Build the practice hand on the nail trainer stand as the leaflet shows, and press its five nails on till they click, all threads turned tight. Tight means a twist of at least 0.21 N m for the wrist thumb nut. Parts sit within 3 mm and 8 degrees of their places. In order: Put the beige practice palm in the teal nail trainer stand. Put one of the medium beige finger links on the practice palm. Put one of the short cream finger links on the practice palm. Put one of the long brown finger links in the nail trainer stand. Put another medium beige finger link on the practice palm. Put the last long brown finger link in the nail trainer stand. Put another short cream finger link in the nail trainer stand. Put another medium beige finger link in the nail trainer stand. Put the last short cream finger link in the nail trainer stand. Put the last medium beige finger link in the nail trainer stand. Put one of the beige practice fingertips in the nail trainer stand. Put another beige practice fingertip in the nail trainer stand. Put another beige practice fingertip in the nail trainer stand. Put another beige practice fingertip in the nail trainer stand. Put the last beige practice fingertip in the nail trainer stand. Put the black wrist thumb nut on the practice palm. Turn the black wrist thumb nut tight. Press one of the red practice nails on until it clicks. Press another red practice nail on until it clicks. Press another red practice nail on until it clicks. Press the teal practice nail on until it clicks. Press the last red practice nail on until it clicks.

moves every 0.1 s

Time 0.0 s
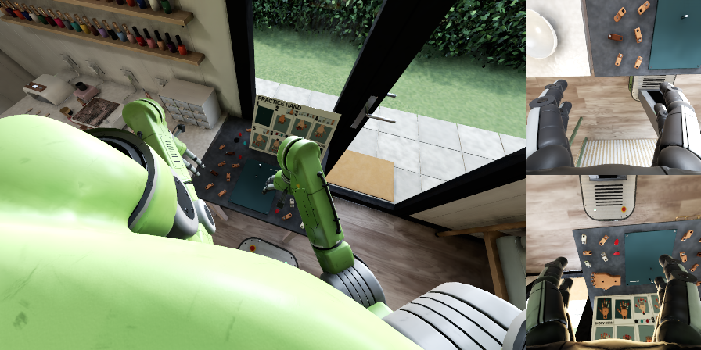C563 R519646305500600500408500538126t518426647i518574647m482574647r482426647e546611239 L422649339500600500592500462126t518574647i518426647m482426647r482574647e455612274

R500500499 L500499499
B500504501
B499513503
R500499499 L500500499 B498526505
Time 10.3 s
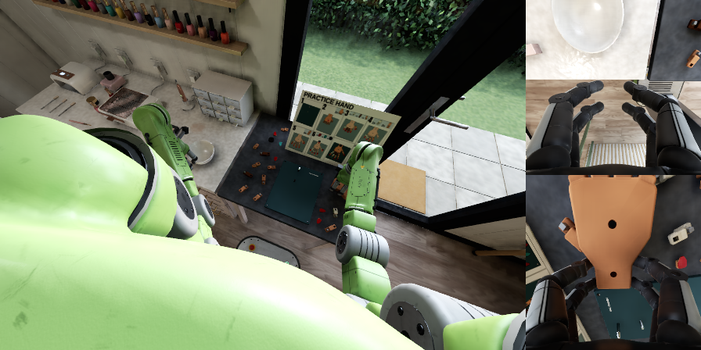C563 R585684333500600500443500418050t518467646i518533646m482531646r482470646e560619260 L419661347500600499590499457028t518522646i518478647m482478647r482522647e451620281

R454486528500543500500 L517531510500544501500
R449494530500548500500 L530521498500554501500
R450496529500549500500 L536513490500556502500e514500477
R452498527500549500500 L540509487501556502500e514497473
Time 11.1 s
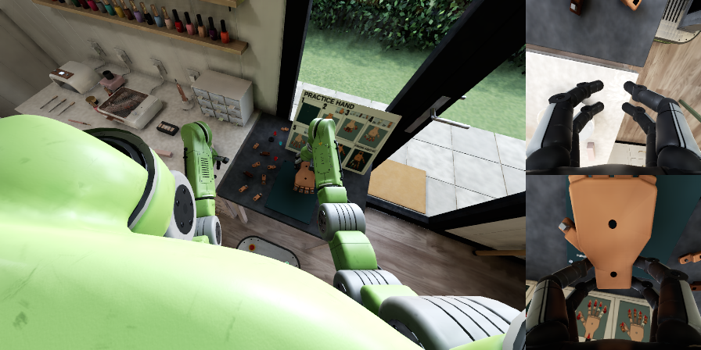C563 R553680352502600500401502511050t518467646i518533646m482531646r482470646e550617275 L441673344494600501488500401028t518522646i518478647m482478647r482522647e458622269

hold
hold
hold
R500498499
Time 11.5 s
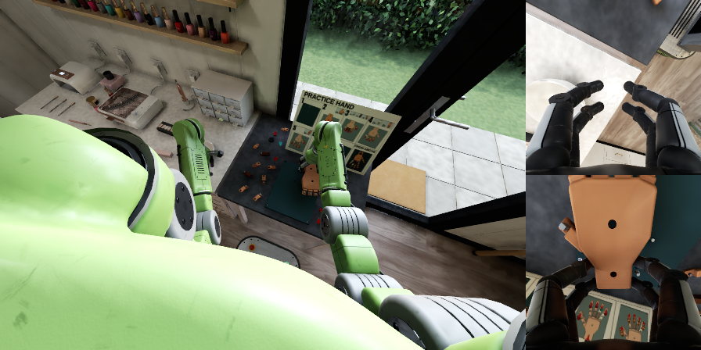C563 R556681350501600500400501502050t518467646i518533646m482531646r482470646e551618273 L437673345495600500503500400028t518522646i518478647m482478647r482522647e457622271

R498498501500503500500 L503500498500503500500
R495497502500505500500 L505501498500506500500
R494497502500506501500 L506501498500507500500
R494498503500507501500 L508501497500510500500
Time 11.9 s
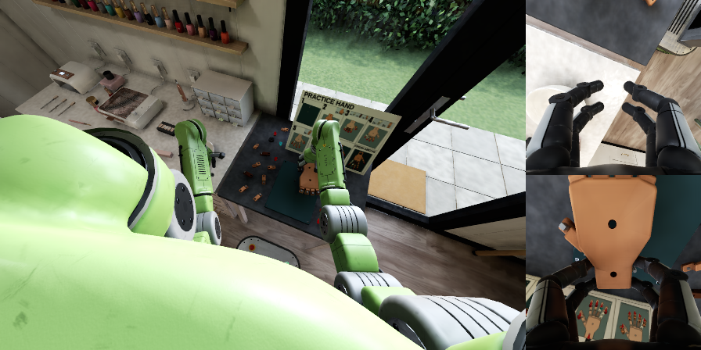C563 R554681351501600500400501509050t518467646i518533646m482531646r482470646e551618274 L439673345495600500495500400028t518522646i518478647m482478647r482522647e457622270

R486498507500515500500e499498504 L521504494501526501500e503505489
R500499499500500500500 L500499499500500500500e499501501
Re503501497 Le498498507
hold
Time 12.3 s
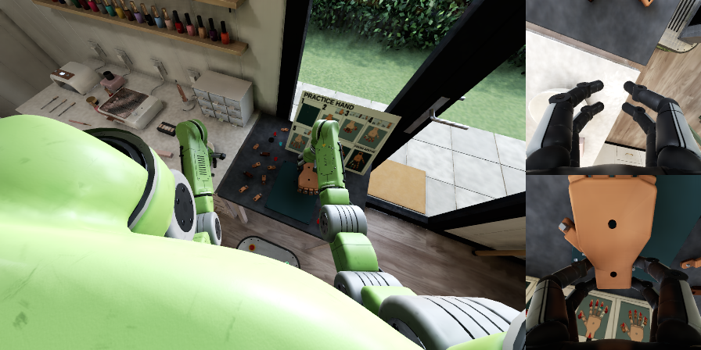C563 R553681352500600500401500510050t518467646i518533646m482531646r482470646e551617274 L440673345495600500492500400028t518522646i518478647m482478647r482522647e458622270

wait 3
R501498499
hold
hold
R498498500500502500500t501532488i499455480m499458481r499542481 L504500498501503500500
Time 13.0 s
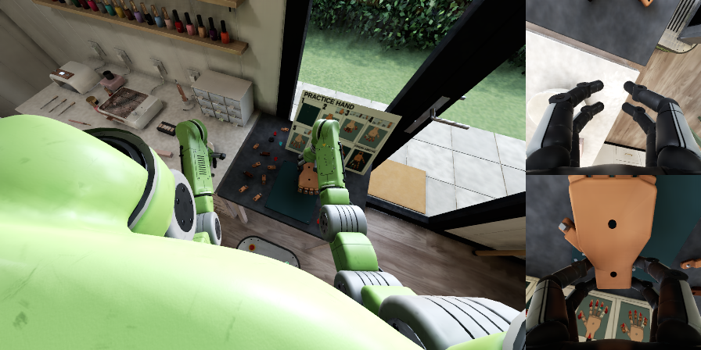C563 R554680352500600500401500510050t518467646i518533646m482531646r482470646e551618274 L440673345495600500492500400028t518522646i518478647m482478647r482522647e458622270

R488499505500512500500i499455480m499458481r499542481e499498502 L518503495501522501500e502505490
R500499499500500500500i499455480m499458481r499542481e500500501 L500499499500500500500e500500501
Ri499455480m499458481r499542481
Ri499455480m499458481r499542481
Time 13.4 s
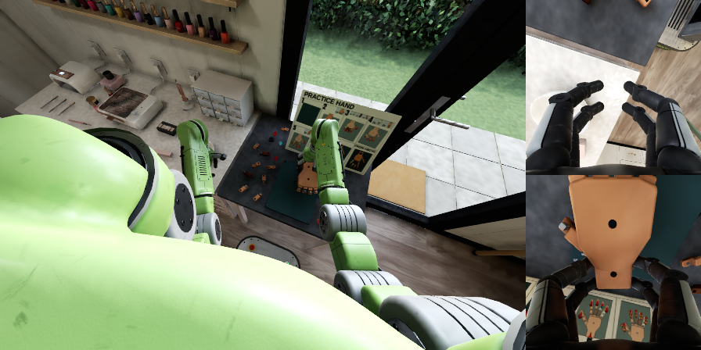C563 R553680352501600500401501511050t518467646i518533646m482531646r482470646e551618274 L440673345495600501491500400028t518522646i518478647m482478647r482522647e458622269

Ri499455480m499458481r499542481
Ri499455480m499458481r499542481
Ri499455480m499458481r499542481
R497498500500503500500i499455480m499458481r499542481 L504499504500503500500
R492499503500509500500i499455480m499458481r499542481 L510499511500508500500
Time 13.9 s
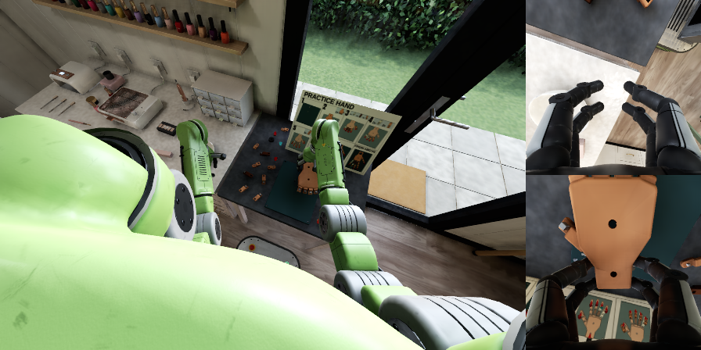C563 R553680352501600500401501513050t518467646i518533646m482531646r482470646e551618275 L441673345495600501490500401028t518522646i518478647m482478647r482522647e457622270

R486500506499514500500i499455480m499458481r499542481 L518500521500516500500
R483502507499516500500i499455480m499458481r499542481 L527502528500523500500
R485501507500515500500i499455480m499458481r499542481 L538504530501533501500
R489501505500512500500i499455480m499458481r499542481 L549506528502543501500
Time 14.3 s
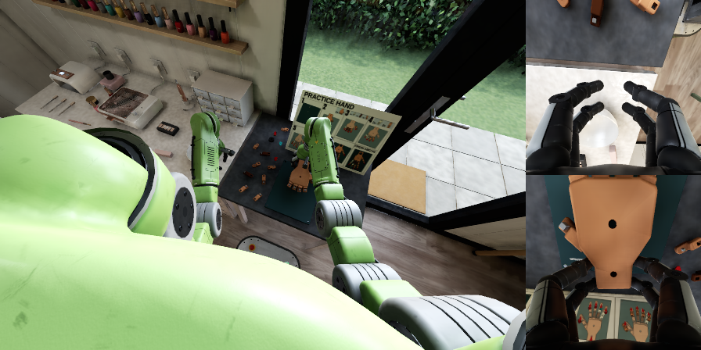C563 R547681355501600499405501533050t518467646i518533646m482531646r482470646e548617278 L451674356495600502459499409028t518522646i518478647m482478647r482522647e458622278

R494500502500507500500i499455480m499458481r499542481 L555508520502550501500
Ri499455480m499458481r499542481 L557509512502552501500
Ri499455480m499458481r499542481 L554510498502552501500e508500496
R500498498500500501500i499455480m499458481r499542481e500498502 L549510485503552500500e504500484
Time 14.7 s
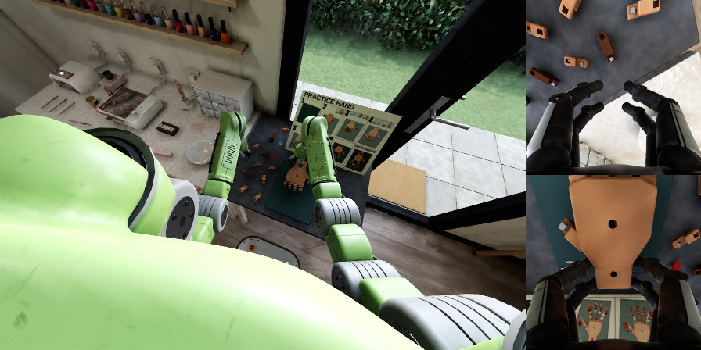C564 R545682356501600499408501539050t518467646i518533646m482531646r482470646e547617278 L473679362495600507409499458028t518522646i518478647m482478647r482522647e461622282

Ri499455480m499458481r499542481e501500502 L542509468503552499500e498501470
Ri499455480m499458481r499542481e501502502 L536509454503551499500e492502460
Ri499455480m499458481r499542481 L529508445502548499500
Ri499455480m499458481r499542481 L523507441502544499500
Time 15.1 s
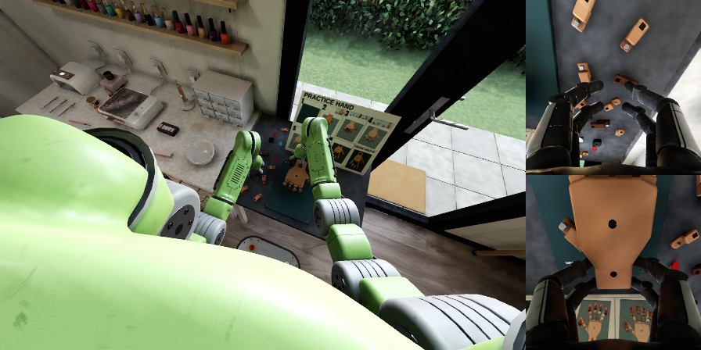C563 R545682356500600500408501539050t518467646i518533646m482531646r482470646e547618279 L489683346502599511404499528028t518522646i518478647m482478647r482522647e458623267

Ri499455480m499458481r499542481 L518506445501538499500
Ri499455480m499458481r499542481 L515506451501532499500e480502468
Ri499455480m499458481r499542481e500498501 L511508464500523499500e485508479
Ri499455480m499458481r499542481e500496501 L507510476500515499500e490512487
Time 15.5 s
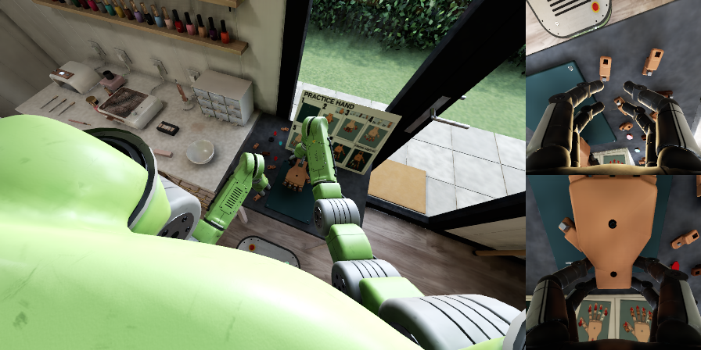C563 R545681356500600499408501539050t518467646i518533646m482531646r482470646e548617279 L495684327508599511427498568028t518522646i518478647m482478647r482522647e450623254

Ri499455480m499458481r499542481e500494501 L504507488499507499500e496508495
Ri499455480m499458481r499542481 L501504494499503499500
Ri499455480m499458481r499542481
R500499499i499455480m499458481r499542481
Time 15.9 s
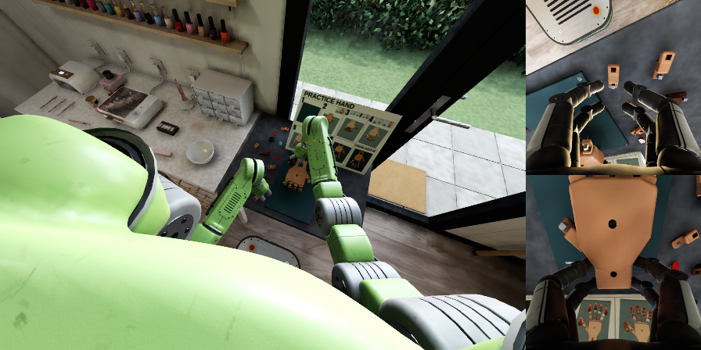C563 R545681356500600500408501539050t518467646i518533646m482531646r482470646e548616279 L496686324510599510432500573028t518522646i518478647m482478647r482522647e449624252

Ri499455480m499458481r499542481
Ri499455480m499458481r499542481
R500500499i499455480m499458481r499542481
R500502500i499455480m499458481r499542481
R500504500499500500500i499455480m499458481r499542481
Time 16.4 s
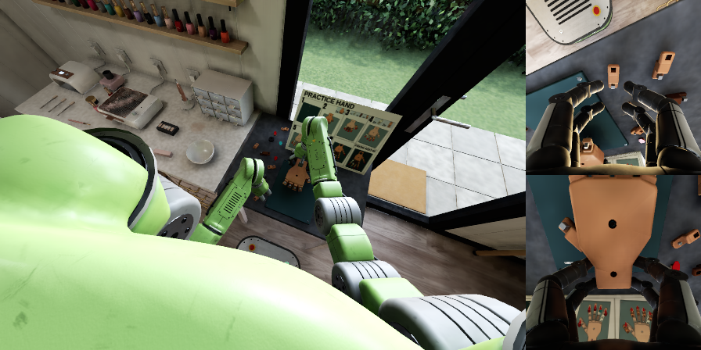C563 R545682356500600499408501539050t518467646i518533646m482531646r482470646e548616279 L496686324510599510432500573028t518522646i518478647m482478647r482522647e449624252

R500504500i499455480m499458481r499542481
R500502499i499455480m499458481r499542481
R500502499i499455480m499458481r499542481
R500503499i499455480m499458481r499542481
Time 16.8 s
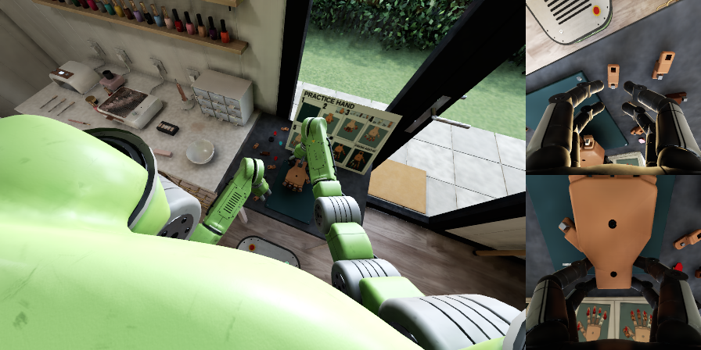C563 R545684356501600499408501539050t518467646i518533646m482531646r482470646e548616280 L496686324510599510432500573028t518522646i518478647m482478647r482522647e449624252

R500504499i499455480m499458481r499542481
R500504499i499455480m499458481r499542481
R500505499i499455480m499458481r499542481
R500505499i499455480m499458481r499542481
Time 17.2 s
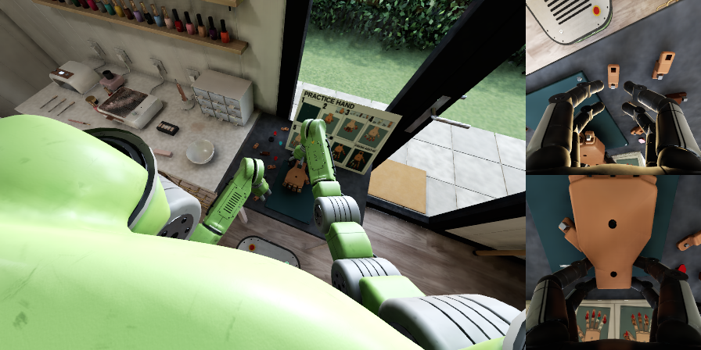C563 R545686356501600499408501539050t518467646i518533646m482531646r482470646e547617280 L496686324510599510432500573028t518522646i518478647m482478647r482522647e449624252

R500505499i499455480m499458481r499542481
R500504499i499455480m499458481r499542481
R500506499i499455480m499458481r499542481
R500509499i499455480m499458481r499542481
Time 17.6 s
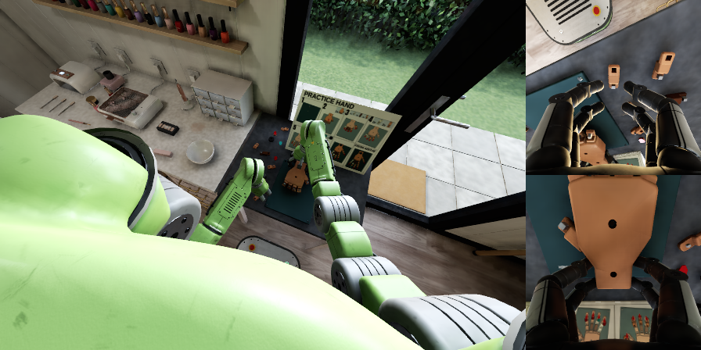C563 R545687357500600499408501539050t518467646i518533645m482531645r482470645e548617281 L496686324510599510432500573028t518522646i518478647m482478647r482522647e449625253

R501512498i499455480m499458481r499542481
R501514498 L500500501
R501516498
R501518498
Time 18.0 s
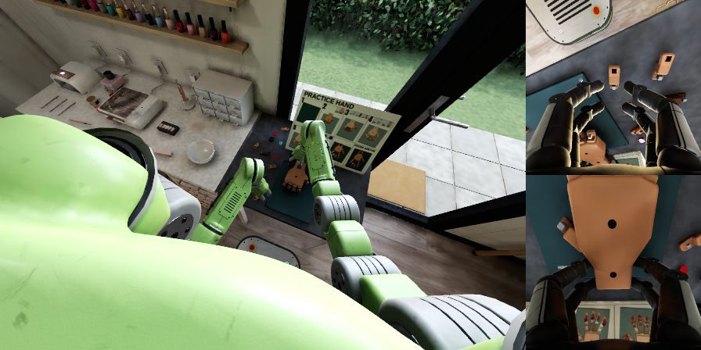C563 R545687358501600500408501539050t519466645i518532645m482530645r482469645e548617283 L496686325510599510432500573028t518522646i518478647m482478647r482522647e450625254

R501519498
R501520498
hold
hold
R501515498
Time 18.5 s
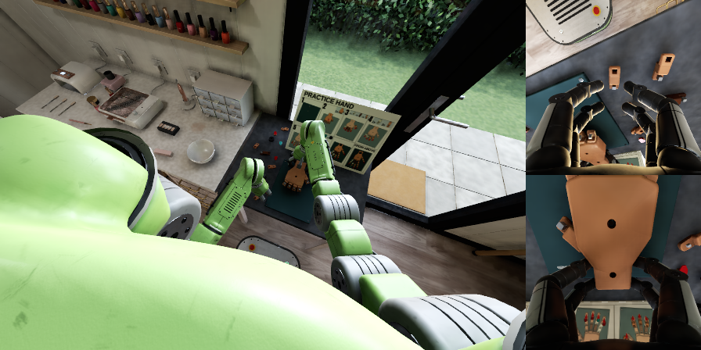C563 R545687359501600500408501539050t519466645i518532645m482530645r482469645e548617283 L496686325510599510432500573028t518522646i518478647m482478647r482522647e450625254

R501510498
R501503498499500500500
R501495498500500500500
R500487499
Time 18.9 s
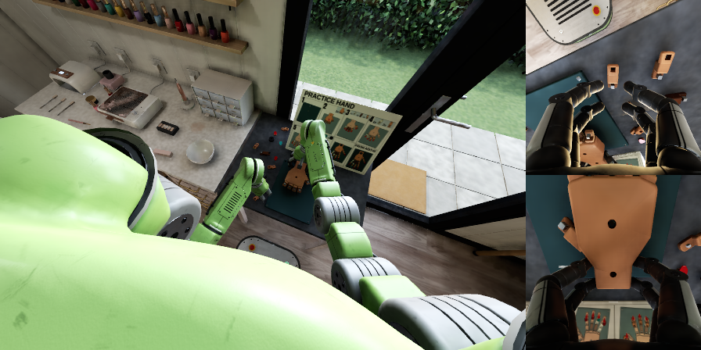C563 R545686356501600499408501539050t518466645i518532645m482530645r482469645e547617280 L496686324510599509432500573028t518522646i518478647m482478647r482522647e449624252

R500481499501500499500
R500484499
hold
hold
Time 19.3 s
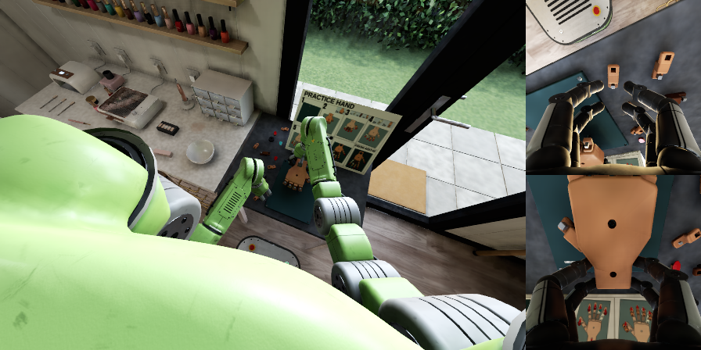C563 R545682357502600500408502539050t518466645i518532645m482530645r482469645e547616280 L496686324510599510432500573028t518522646i518478647m482478647r482522647e449624252

hold
R500501499499500501500
R499502499498500502500
R499503499
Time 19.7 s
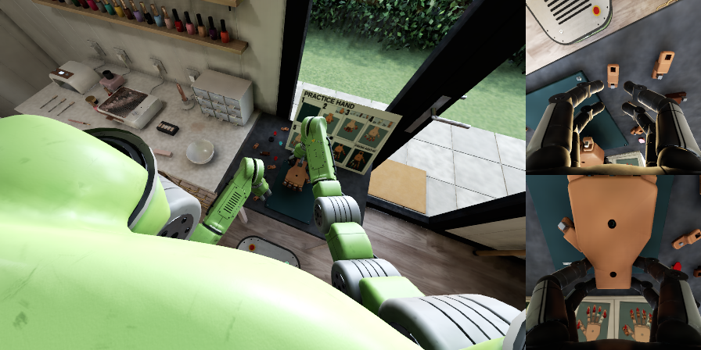C563 R545683356500600498408501539050t518466645i518532645m482530645r482469645e547616280 L496686324510599510432500573028t518522646i518478647m482478647r482522647e449624252

R500502499
R500503498
R501503499
R500504499
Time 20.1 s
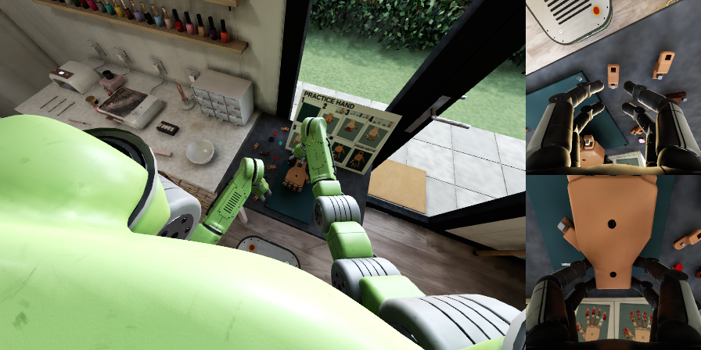C563 R545684357500600498408501539050t518466645i518532645m482530645r482469645e547616280 L496686324510599510432500573028t518522646i518478647m482478647r482522647e449624252

R500506499
R500505499
R500504499
R500505499
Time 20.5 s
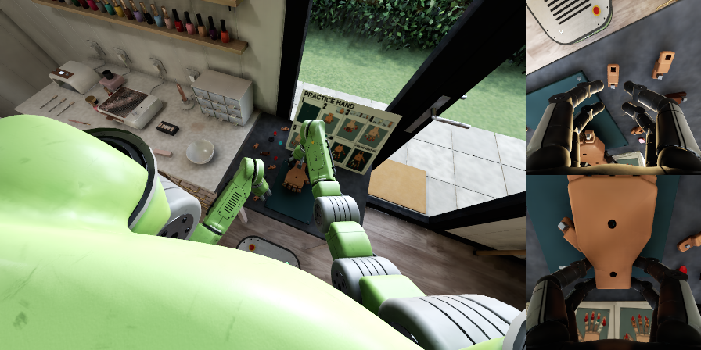C563 R545687356500600498408501539050t518466645i518532645m482530645r482469645e547617280 L496686324510599510432500573028t518522646i518478647m482478647r482522647e449624252

R500505499
R500506499
R500509499
R500512499
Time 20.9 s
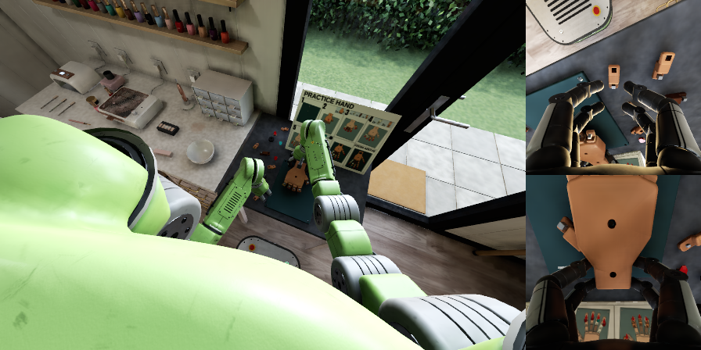C563 R545687358500600499408501539050t518466645i518532645m482530645r482469645e548617282 L496686324510599510432500573028t518522646i518478647m482478647r482522647e449625253

R500515499
R500517499
R500519498
R500520498
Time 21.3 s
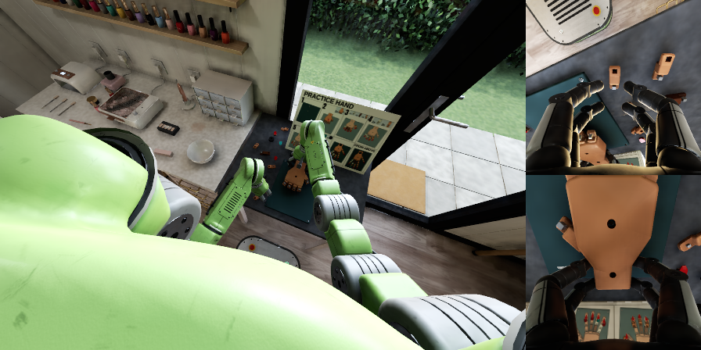C563 R545687359501600500408501539049t518466645i518531645m482530645r482469645e548617284 L496686325510599510432500573028t518522646i518478647m482478647r482522647e450625254

hold
R500520498
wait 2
R500516498
R500511498
R500504498500500500500
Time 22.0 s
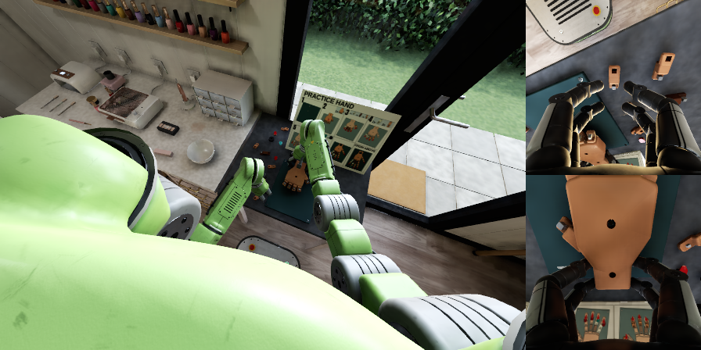C563 R545687358501600499408501539049t518466645i518531645m482529645r482468645e548617283 L496686324510599510432500573028t518522646i518478647m482478647r482522647e450625253

R500496499
R499488499
R499481499501500500500
R499483499
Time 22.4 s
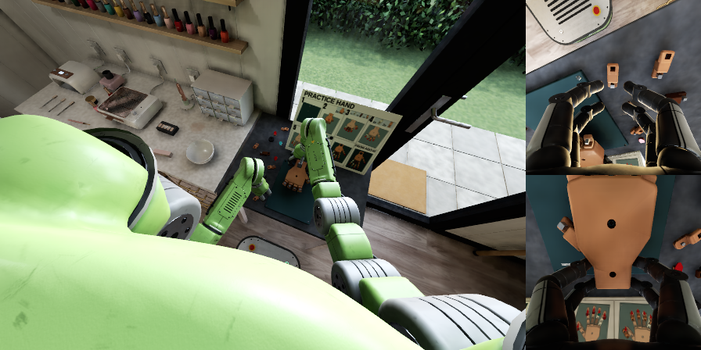C563 R545682356501600500408501539050t518466645i518532645m482530645r482469645e547617279 L496686324510599510432500573028t518522646i518478647m482478647r482522647e449624252

hold
hold
hold
R501501500499499500500
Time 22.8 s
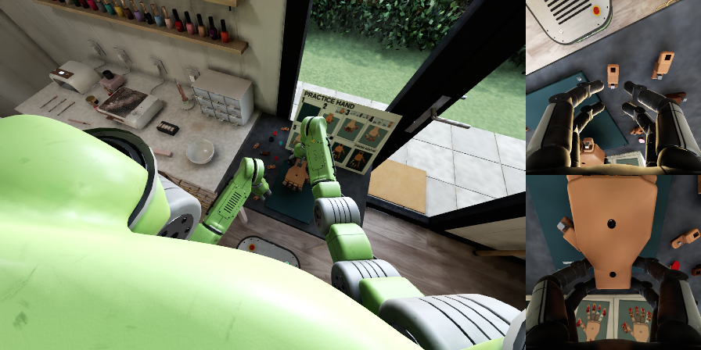C563 R545682357501600500408501539050t518466645i518532645m482530645r482469645e547617279 L496686324510599510432500573028t518522646i518478647m482478647r482522647e449624252

R502502499498499500500
R501503498
R500503498
R500503499
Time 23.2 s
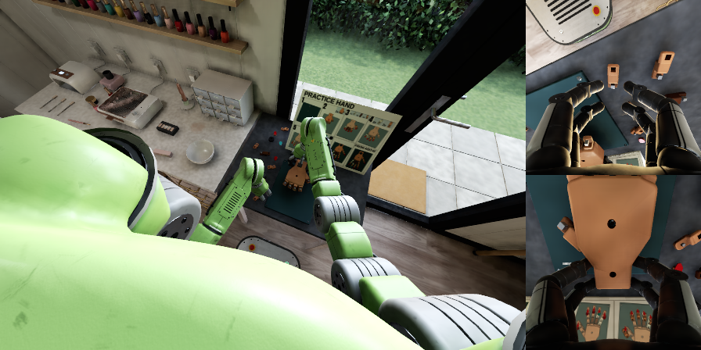C563 R545683356501600498407502538050t518466645i518532645m482530645r482469645e547616280 L496686324510599510432500573028t518522646i518478647m482478647r482522647e449624252

R500503499
R501504499
R500504499
R500504499
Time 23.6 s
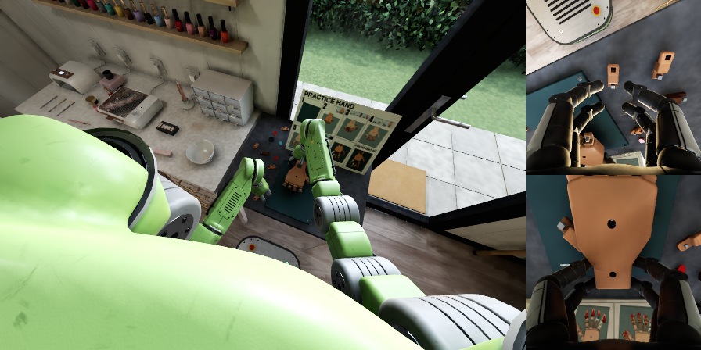C563 R545685356501600498407502538050t518466645i518532645m482530645r482469645e547617280 L496686324510599510432500573028t518522646i518478647m482478647r482522647e449624252

R500505499
R500505499
R500505499
R500506499
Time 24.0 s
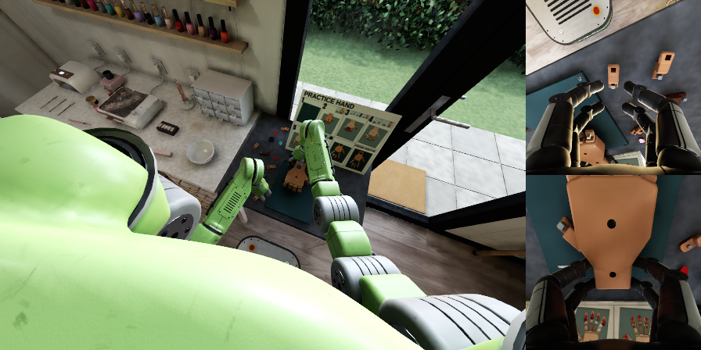C563 R545687357501600499407502538050t518466645i518532645m482530645r482469645e547617281 L496686324510599510432500573028t518522646i518478647m482478647r482522647e449624252

R500509499
R500512499
R501515499
R501517498
